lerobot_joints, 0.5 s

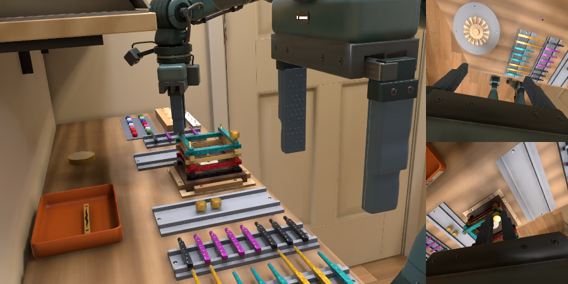R joints 98 45 -108 76 -82 79 49, 550 -304 98, 0 0 -100, -33 -94 0, 17. L joints 111 36 -110 81 -72 86 -138, 532 207 201, 0 0 -100, 0 -100 0, 110. Torso joints 365. Base. Camera 695 470 322, -25 -91 -32, -96 28 -6
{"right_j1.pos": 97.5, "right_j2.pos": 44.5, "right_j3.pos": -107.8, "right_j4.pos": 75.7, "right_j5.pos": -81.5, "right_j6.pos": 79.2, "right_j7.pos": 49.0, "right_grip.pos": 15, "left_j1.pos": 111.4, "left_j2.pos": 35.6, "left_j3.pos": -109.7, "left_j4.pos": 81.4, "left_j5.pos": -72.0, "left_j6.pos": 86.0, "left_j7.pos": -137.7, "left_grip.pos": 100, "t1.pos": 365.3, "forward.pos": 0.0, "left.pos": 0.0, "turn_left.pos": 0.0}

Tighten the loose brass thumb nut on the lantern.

{"right_j1.pos": 98.7, "right_j2.pos": 44.2, "right_j3.pos": -110.0, "right_j4.pos": 75.7, "right_j5.pos": -80.4, "right_j6.pos": 78.1, "right_j7.pos": 118.3, "right_grip.pos": 8, "left_j1.pos": 111.3, "left_j2.pos": 35.6, "left_j3.pos": -109.8, "left_j4.pos": 81.5, "left_j5.pos": -72.0, "left_j6.pos": 85.9, "left_j7.pos": -137.7, "left_grip.pos": 100, "t1.pos": 366.6, "forward.pos": 0.0, "left.pos": 0.0, "turn_left.pos": 0.0}
